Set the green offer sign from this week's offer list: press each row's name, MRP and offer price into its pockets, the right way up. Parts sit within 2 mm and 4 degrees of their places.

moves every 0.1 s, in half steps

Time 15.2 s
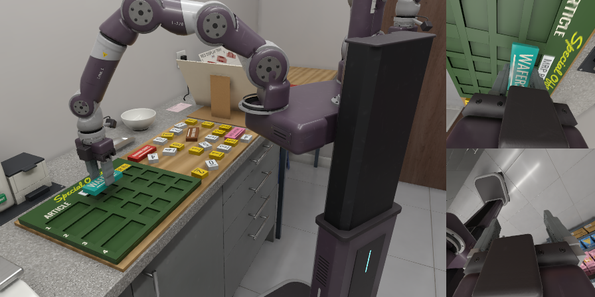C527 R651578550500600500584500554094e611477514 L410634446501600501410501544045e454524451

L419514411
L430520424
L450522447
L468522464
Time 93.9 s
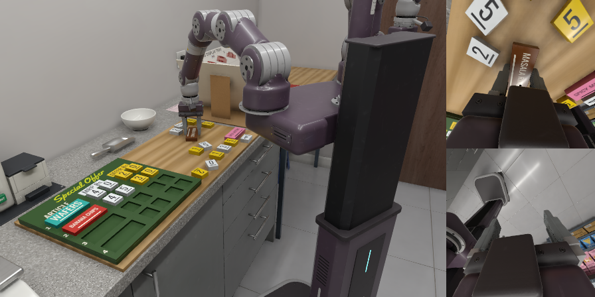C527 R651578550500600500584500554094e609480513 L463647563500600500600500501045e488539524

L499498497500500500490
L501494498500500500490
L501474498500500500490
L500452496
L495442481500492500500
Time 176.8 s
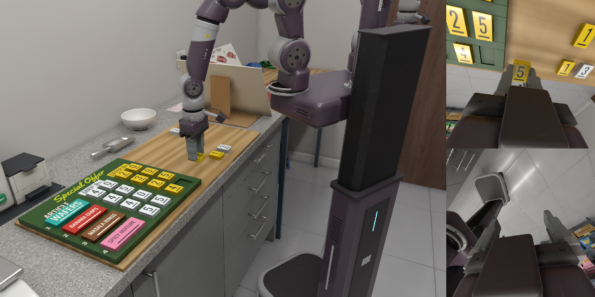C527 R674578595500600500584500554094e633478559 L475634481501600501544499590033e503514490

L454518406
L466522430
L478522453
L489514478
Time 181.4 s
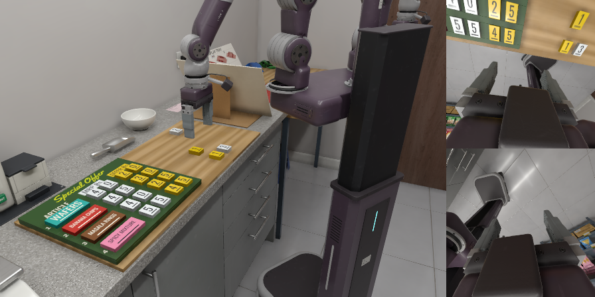C527 R674578595500600500584500554094e633477559 L481605471500600500544500590094e520494491

done
